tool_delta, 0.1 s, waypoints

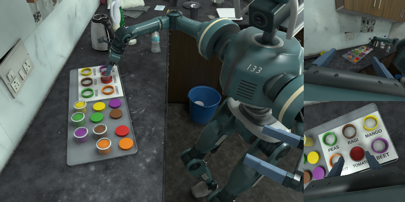R -232 705 1025, -47 88 -3, -9 -1 100, 64. L 225 412 318, -79 7 61, 61 16 78, 110. Base. Camera 1652, -1 67 74, 100 1 0

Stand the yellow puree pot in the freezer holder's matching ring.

R526439494500500500500 L500499500 B500500500
